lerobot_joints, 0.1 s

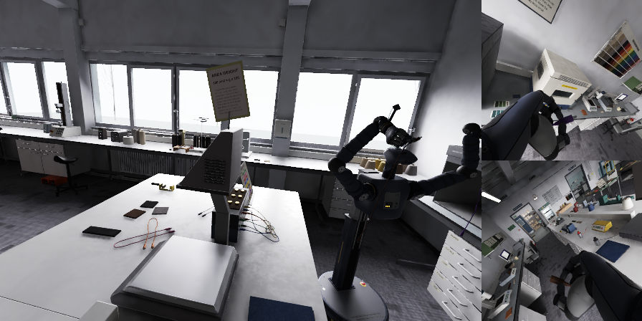R joints 160 54 -84 91 -98 104 -60, 406 -321 673, 82 44 -38, 43 -90 -10, 2, tips 18 34 106, 19 57 108, 6 44 64, -10 43 56, -22 42 51. L joints 150 58 -66 89 -105 112 -68, 388 372 673, 82 -44 -38, -43 -90 10, 1, tips 17 -35 106, 19 -56 108, 6 -45 62, -10 -43 56, -22 -42 51. Torso joints 722. Base. Camera 1119 -1256 761, -95 20 -25, 19 98 7
{"right_j1.pos": 160.0, "right_j2.pos": 54.5, "right_j3.pos": -83.8, "right_j4.pos": 91.2, "right_j5.pos": -98.0, "right_j6.pos": 103.9, "right_j7.pos": -59.7, "right_grip.pos": 2, "right_thumb_x.pos": 17.7, "right_thumb_y.pos": 33.9, "right_thumb_z.pos": 106.3, "right_index_x.pos": 18.7, "right_index_y.pos": 56.8, "right_index_z.pos": 108.2, "right_middle_x.pos": 6.2, "right_middle_y.pos": 44.4, "right_middle_z.pos": 63.6, "right_ring_x.pos": -10.1, "right_ring_y.pos": 43.0, "right_ring_z.pos": 56.2, "right_little_x.pos": -21.5, "right_little_y.pos": 42.0, "right_little_z.pos": 51.5, "left_j1.pos": 149.6, "left_j2.pos": 57.6, "left_j3.pos": -65.9, "left_j4.pos": 88.9, "left_j5.pos": -105.5, "left_j6.pos": 111.9, "left_j7.pos": -68.4, "left_grip.pos": 1, "left_thumb_x.pos": 17.4, "left_thumb_y.pos": -34.5, "left_thumb_z.pos": 106.0, "left_index_x.pos": 18.6, "left_index_y.pos": -56.4, "left_index_z.pos": 107.6, "left_middle_x.pos": 6.4, "left_middle_y.pos": -44.8, "left_middle_z.pos": 62.4, "left_ring_x.pos": -10.4, "left_ring_y.pos": -43.3, "left_ring_z.pos": 55.5, "left_little_x.pos": -22.1, "left_little_y.pos": -41.8, "left_little_z.pos": 50.8, "t1.pos": 721.9, "forward.pos": 0.0, "left.pos": 0.0, "turn_left.pos": 0.0}

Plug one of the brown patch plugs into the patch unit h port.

{"right_j1.pos": 160.0, "right_j2.pos": 54.5, "right_j3.pos": -83.8, "right_j4.pos": 91.2, "right_j5.pos": -98.0, "right_j6.pos": 104.0, "right_j7.pos": -59.7, "right_grip.pos": 0, "right_thumb_x.pos": 18.0, "right_thumb_y.pos": 37.0, "right_thumb_z.pos": 105.0, "right_index_x.pos": 19.5, "right_index_y.pos": 51.9, "right_index_z.pos": 105.8, "right_middle_x.pos": 6.1, "right_middle_y.pos": 44.4, "right_middle_z.pos": 63.7, "right_ring_x.pos": -10.2, "right_ring_y.pos": 43.1, "right_ring_z.pos": 55.9, "right_little_x.pos": -21.0, "right_little_y.pos": 42.0, "right_little_z.pos": 51.8, "left_j1.pos": 149.6, "left_j2.pos": 57.6, "left_j3.pos": -65.9, "left_j4.pos": 88.9, "left_j5.pos": -105.5, "left_j6.pos": 112.0, "left_j7.pos": -68.4, "left_grip.pos": 0, "left_thumb_x.pos": 18.8, "left_thumb_y.pos": -42.8, "left_thumb_z.pos": 102.6, "left_index_x.pos": 20.4, "left_index_y.pos": -48.5, "left_index_z.pos": 103.1, "left_middle_x.pos": 6.4, "left_middle_y.pos": -44.9, "left_middle_z.pos": 62.4, "left_ring_x.pos": -10.6, "left_ring_y.pos": -43.6, "left_ring_z.pos": 55.3, "left_little_x.pos": -21.5, "left_little_y.pos": -41.3, "left_little_z.pos": 51.1, "t1.pos": 721.9, "forward.pos": 0.0, "left.pos": 0.0, "turn_left.pos": 0.0}
